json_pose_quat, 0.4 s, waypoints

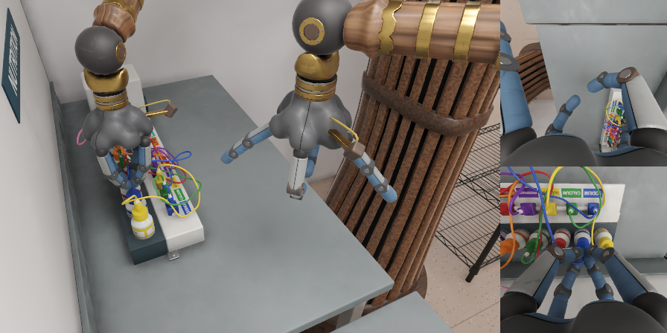R 764 -43 1018, 3 4 -100, 77 64 5, 1, tips 0 -11 178, 10 0 179, 0 9 179, -10 1 179. L 515 236 1109, 0 0 -100, 77 63 0, 25, tips 0 23 162, 146 0 157, 1 -22 162, -146 0 157. Base. Camera 861 629 1562, -40 -67 -63, -86 51 1
{"right": {"position": [0.764, -0.043, 1.018], "rotation": [0.005, 0.425, 0.905, 0.026], "gripper": 0.001, "thumb": [0.000, -0.011, 0.178], "index": [0.010, 0.000, 0.179], "middle": [0.000, 0.009, 0.179], "ring": [-0.010, 0.001, 0.179]}, "left": {"position": [0.515, 0.236, 1.109], "rotation": [0.000, 0.427, 0.904, 0.001], "gripper": 0.025, "thumb": [0.000, 0.023, 0.162], "index": [0.146, 0.000, 0.157], "middle": [0.001, -0.022, 0.162], "ring": [-0.146, 0.000, 0.157]}, "base": [0.000, 0.000, 0.000]}

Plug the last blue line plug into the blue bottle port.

{"right": {"position": [0.763, -0.044, 1.003], "rotation": [0.004, 0.426, 0.904, 0.030], "thumb": [0.000, 0.007, 0.166], "index": [-0.020, 0.000, 0.158], "middle": [0.000, -0.019, 0.158], "ring": [0.019, 0.000, 0.159]}, "left": {"position": [0.516, 0.236, 1.109], "rotation": [-0.001, 0.429, 0.903, 0.002], "index": [0.146, 0.000, 0.158], "middle": [0.001, -0.023, 0.162], "ring": [-0.147, 0.000, 0.156]}, "base": [0.000, 0.000, -0.001]}
